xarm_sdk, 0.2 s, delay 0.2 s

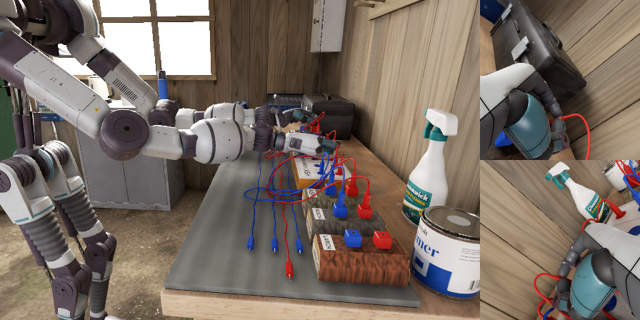R 974 81 104, 88 45 -17, 46 -89 0, 0, tips 23 47 133, 27 71 136, 9 56 78. L 976 400 120, 96 -24 -17, -24 -97 1, 0, tips 25 -46 133, 27 -69 136, 9 -55 78. Base. Camera 741 -882 377, -9 94 -33, 100 9 0
right.set_servo_cartesian([974.2, 80.5, 103.7, 179.6, -80.1, 27.5])
right.set_gripper_position(0)
right.move_thumb(23.2, 47.0, 133.1)
right.move_index(27.3, 70.7, 136.4)
right.move_middle(9.1, 56.0, 78.1)
left.set_servo_cartesian([976.3, 400.3, 120.2, 178.1, -80.2, -12.3])
left.set_gripper_position(0)
left.move_thumb(25.0, -45.8, 133.2)
left.move_index(27.1, -69.4, 135.8)
left.move_middle(8.6, -55.4, 78.5)
base.move(0.0, 0.0, 0.0)

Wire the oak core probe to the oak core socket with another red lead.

right.set_servo_cartesian([974.2, 80.7, 94.7, 179.9, -79.8, 27.2])
right.set_gripper_position(1)
right.move_thumb(25.8, 60.9, 126.0)
right.move_index(30.0, 55.7, 127.4)
right.move_middle(9.1, 56.0, 77.2)
left.set_servo_cartesian([976.6, 400.4, 111.8, 177.9, -80.0, -12.0])
left.move_thumb(28.8, -67.4, 121.0)
left.move_index(32.1, -48.4, 121.6)
left.move_middle(8.6, -55.4, 78.4)
base.move(-0.2, 0.0, 0.0)
